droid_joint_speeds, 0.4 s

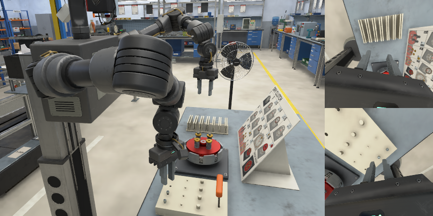R joints 105 34 -124 129 -63 -6 38, 402 -247 94, 0 0 -100, -61 -79 0, 22. L joints 119 34 -120 106 -71 19 43, 520 276 223, 0 0 -100, 90 -43 0, 46. Torso joints 817. Base. Camera 493 -869 575, -15 92 -36, 99 15 -2

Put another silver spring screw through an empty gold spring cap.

[-0.14, -0.01, -0.03, -0.08, 0.04, -0.12, -0.81, 0.80, 0.00, 0.00, 0.00, 0.00, 0.00, 0.00, 0.01, 0.59, 0.000, 0.000, 0.000, 0.000]
